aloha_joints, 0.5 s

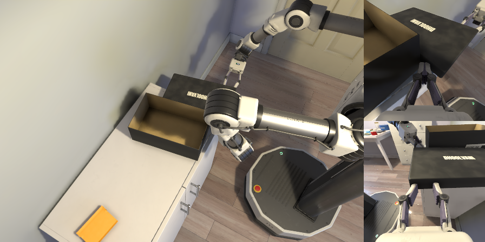R joints 90 -9 61 74 -76 29, 565 40 847, -27 90 -34, 96 29 2, 40. L joints 103 28 127 137 -73 -25, 491 259 849, 76 -41 -50, -47 -88 1, 0. Torso joints 698. Camera 243 804 1860, 32 -39 -86, -77 -63 0
[1.797, 0.483, 2.218, 2.383, -1.266, -0.439, 0.00, 1.578, -0.164, 1.060, 1.288, -1.328, 0.509, 0.42, 0.698]

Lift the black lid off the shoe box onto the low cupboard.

[1.881, 0.914, 2.108, 2.067, -0.931, -0.484, 0.01, 1.534, -0.346, 0.976, 1.414, -1.239, 0.567, 0.40, 0.698]
